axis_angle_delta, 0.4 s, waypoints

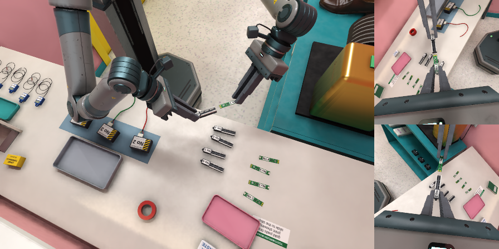R 550 -381 172, 51 28 -82, 72 -65 23, 17. L 650 -266 184, -22 -53 -82, -72 65 -23, 13. Camera 738 -625 787, -28 30 -91, 86 51 -9

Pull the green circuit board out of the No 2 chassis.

right position: 9.2 -8.0 -6.5; rotation: 0.26 0.22 -0.94 23.7; gripper: 0.0
left position: -1.0 -1.1 -0.1; gripper: 0.0
